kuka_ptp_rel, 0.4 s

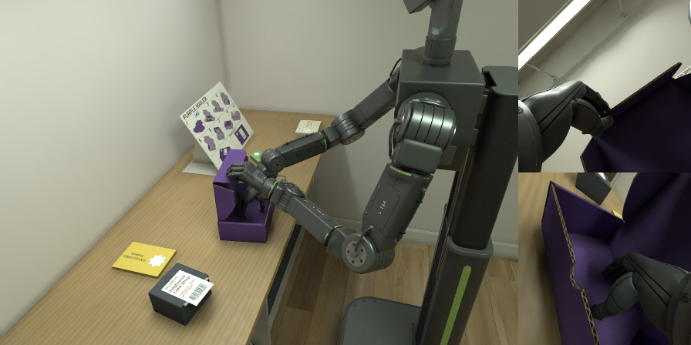R joints 38 11 -56 66 41 -46 -7, 554 15 815, 1 0 -100, 67 74 1, 59, tips 12 3 105, 18 75 105, 3 75 105, -11 76 102, -23 77 91. L joints 12 19 -40 96 -99 -37 114, 579 85 1019, 95 -10 -29, -28 4 -96, 2, tips 13 -32 102, 17 -47 104, 4 -46 105, -11 -45 103, -23 -47 91. Torso joints 816. Base. Camera 145 979 1629, 31 -79 -53, -95 -32 -7

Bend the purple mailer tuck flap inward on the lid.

R: PTP_REL {A1 0.03, A2 -0.05, A3 0.00, A4 -0.09, A5 0.02, A6 0.01, A7 -0.04}
R: GRIP(63.5)
R: SET_middle({middle_x -0.3, middle_y 0.9, middle_z 0.5})
L: PTP_REL {A1 -0.74, A2 -1.20, A3 2.88, A4 -0.60, A5 12.16, A6 6.15, A7 -10.98}
L: GRIP(25.9)
L: SET_thumb({thumb_x -0.6, thumb_y 16.0, thumb_z 2.5})
L: SET_index({index_x 0.3, index_y -16.3, index_z 1.5})
L: SET_middle({middle_x 0.7, middle_y -18.0, middle_z 0.3})
L: SET_ring({ring_x -0.4, ring_y -17.7, ring_z 0.2})
L: SET_little({little_x 0.2, little_y -11.6, little_z 0.2})
